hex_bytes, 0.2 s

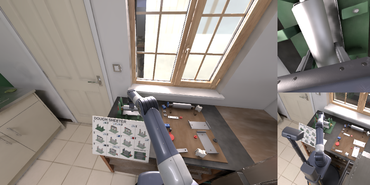R -62 720 657, -1 99 14, -6 14 -99, 56. Base. Camera 798, 0 62 79, 100 0 0

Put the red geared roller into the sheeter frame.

7FF8008007FA81B7FB96A800800800
